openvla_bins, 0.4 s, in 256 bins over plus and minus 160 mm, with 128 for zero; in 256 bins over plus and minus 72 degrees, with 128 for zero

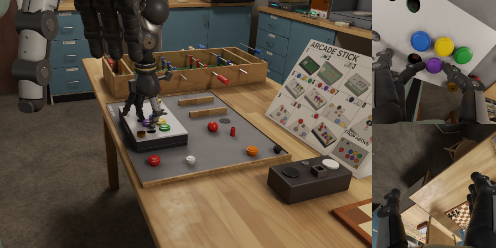R -95 -56 317, -2 90 44, 23 -42 88, 126, tips 0 -75 145, 23 74 147, 0 74 147, -23 74 147. L -114 -12 1012, -2 90 44, 66 34 -67, 30, tips 0 25 145, 23 -78 145, 0 -23 146, -23 -86 142. Base. Camera 507, 2 -90 -44

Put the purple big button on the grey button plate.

128 128 128 128 128 128 255 128 128 128 128 128 128 128 128 128 128 128 128 128 123 126 128 128 128 76 128 131 128 128 128 128 128 125 128 128 128 128 128 128 128
